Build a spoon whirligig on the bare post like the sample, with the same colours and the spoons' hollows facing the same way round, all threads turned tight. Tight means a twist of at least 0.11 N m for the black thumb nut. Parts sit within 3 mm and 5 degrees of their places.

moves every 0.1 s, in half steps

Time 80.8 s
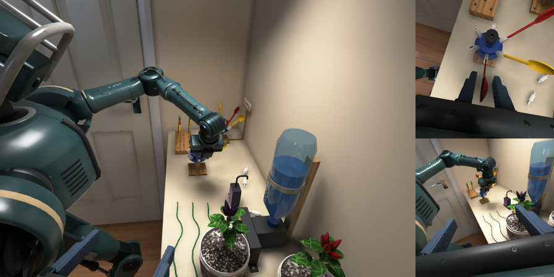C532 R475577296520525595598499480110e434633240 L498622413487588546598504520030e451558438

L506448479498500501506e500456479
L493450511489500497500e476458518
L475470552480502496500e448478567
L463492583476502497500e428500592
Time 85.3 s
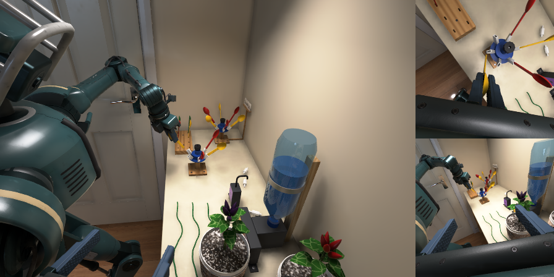C532 R475577296520525595598499480110e434633240 L471613423529591528575497434009e409556470

L512518427520532491500
L516526457513522494500e551492475
L511518482505510496500e525496486
hold
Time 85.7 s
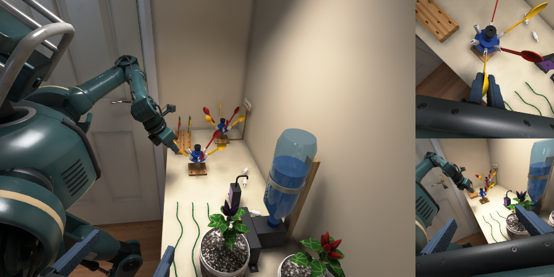C532 R475577296520525595598499480110e434633240 L473617415537587532565500424009e421554465

hold
hold
hold
hold
L504500505502500506500
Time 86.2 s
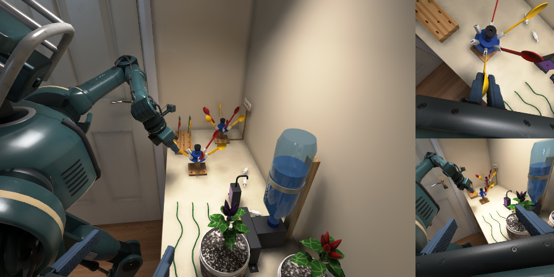C532 R475577296520525595598499480110e434633240 L473617415537587531565500424009e421554465

L509502510503500510500
L511506509
L509512508
L509516510
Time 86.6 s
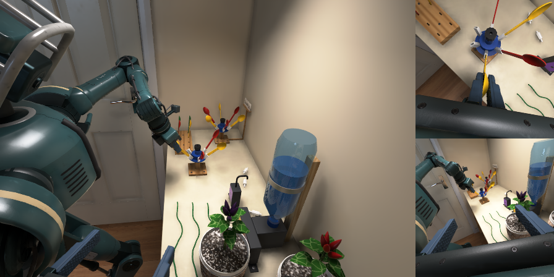C532 R475577296520525595598499480110e434633240 L475617417533588533565504424009e422555464

L512520511
L512520511
L511518509
L508510506
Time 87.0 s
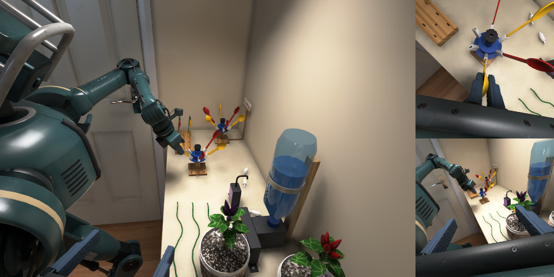C532 R475577296520525595598499480110e434633240 L478622419533588533565504424009e422557465

L503504501
hold
hold
L509502495500484500500
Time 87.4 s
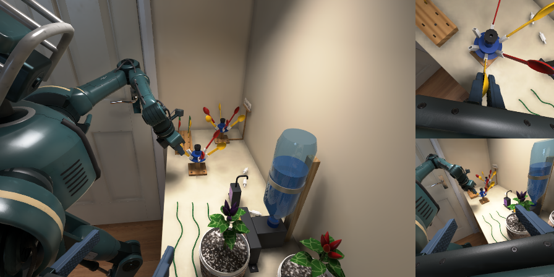C532 R475577296520525595598499480110e434633240 L478622419533588533566503425009e422558465

L519502486500468500500
L529502480502454499500
L540502479502442499500
L548502480500430500500e574502437
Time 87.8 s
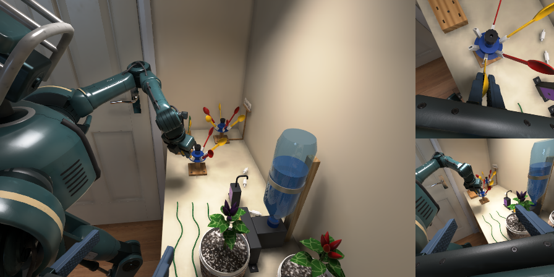C532 R475577296520525595598499480110e434633240 L485622414517588543589504455009e436557456

L556502484499424498500e567506435
L554502491501428497500e557512440
L547502498501436497500e543512451
L537502503499450498500e531500459
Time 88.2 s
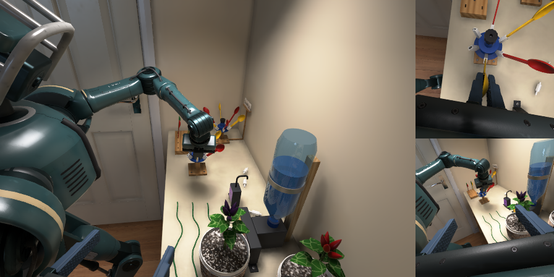C532 R475577296520525595598499480110e434633240 L495622413494588546600504506009e448559443

L527500504500464500500e521490466
L516500503502480499500e510492480
L505500503501494497521
L500500500499500498500
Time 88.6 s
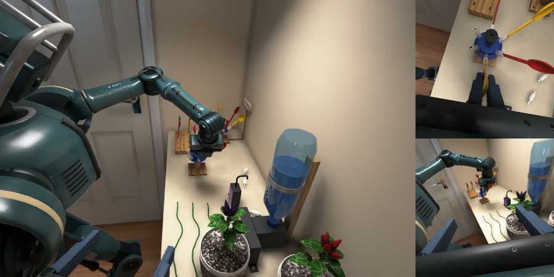C532 R475577296520525595598499480110e434633240 L498622413488588545598504519013e451558438

hold
hold
hold
hold
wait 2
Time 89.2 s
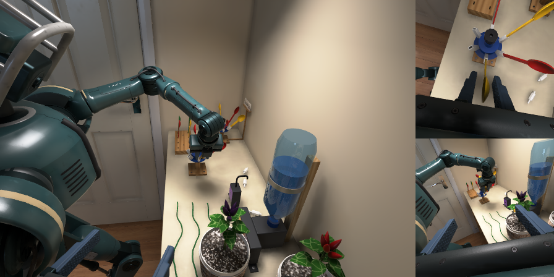C532 R475577296520525595598499480110e434633240 L498623413488588545598504519030e451558439

L503476489
L507452481500500500506e501468483
L504442505496500499500e486460502
L496450541489500499500e467472536
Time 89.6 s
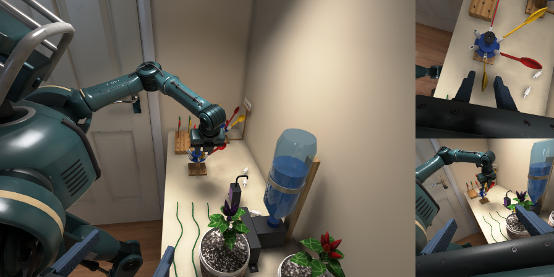C532 R475577296520525595598499480110e434633240 L499614412488589544598504518036e450553437

L490468574484500497500e450486562
L487486592484502497500
L485492597484502497500
L484494595484502497500
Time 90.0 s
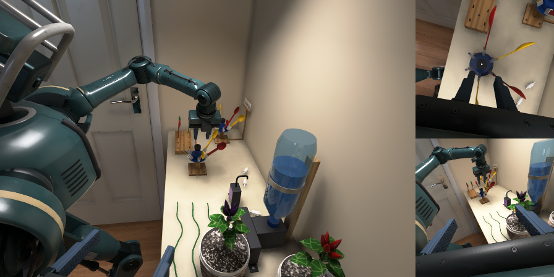C532 R475577296520525595598499480110e434633240 L497610428491593535598503517036e438552452

L480498596485502499500
L476502596485500499500e436510550
L469506594484500497500
L464510591486502496500
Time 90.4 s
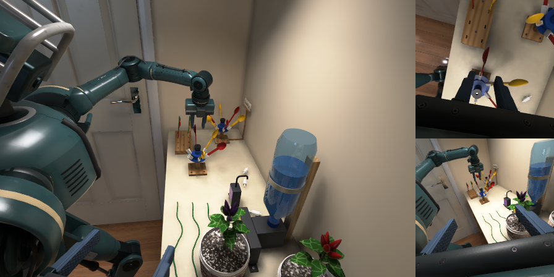C532 R475577296520525595598499480110e434633240 L491609452493597521599503516036e423555464

L459516590484502497500
L454518588484500497500
L450522581484500497500e433520527
L447524578485502499500e438518522
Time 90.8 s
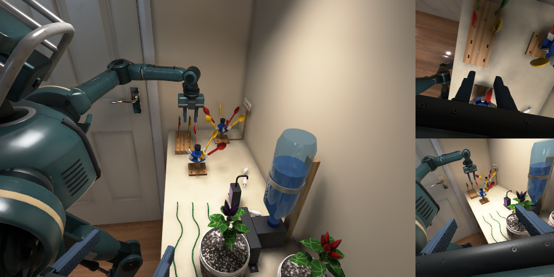C532 R475577296520525595598499480110e434633240 L481614471496599509599503515036e408560471

L445526578487502498500e443522518
L445528578486500496500e446524515
L449534571486500496500e453522511
L457540558489500497500
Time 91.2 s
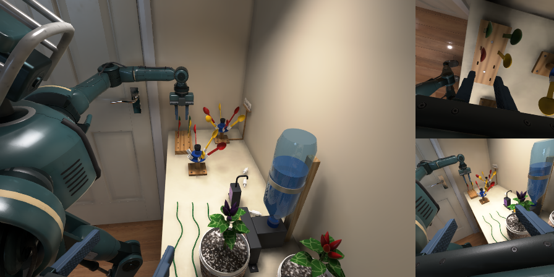C532 R475577296520525595598499480110e434633240 L470620488498600498599502514036e396565475

L473554534494500500500
L489562512
L496560501500500500500
L497548499
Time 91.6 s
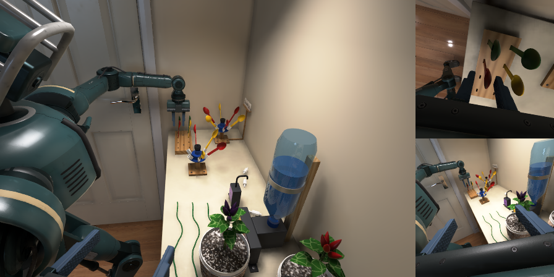C532 R475577296520525595598499480110e434633240 L466632492498600495599502513036e394570475

L499526498500500500500
hold
hold
hold
hold
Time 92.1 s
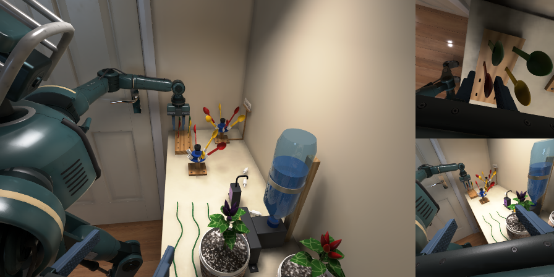C532 R475577296520525595598499480110e434633240 L466636492498600495599502513036e394571475

L500500500500500500472
hold
hold
hold
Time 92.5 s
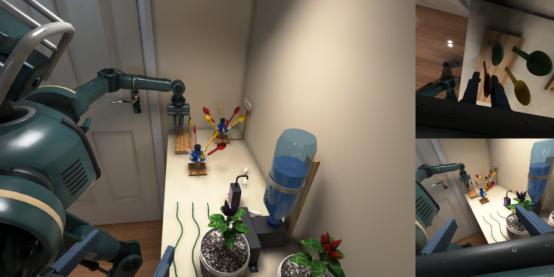C532 R475577296520525595598499480110e434633240 L466636492498600495599502513016e394571475

hold
hold
L501496502
L503474501500500500497
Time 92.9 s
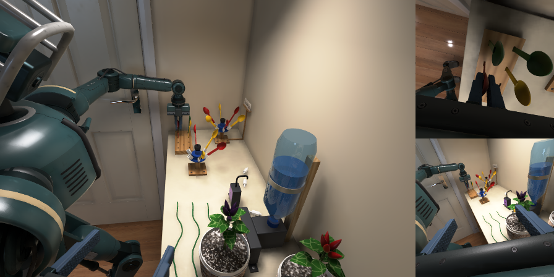C532 R475577296520525595598499480110e434633240 L466636492498600495599502513009e394571475

L503448497
L503436478505508496500
L503438457511516494500e475478500
L504450432517524493500
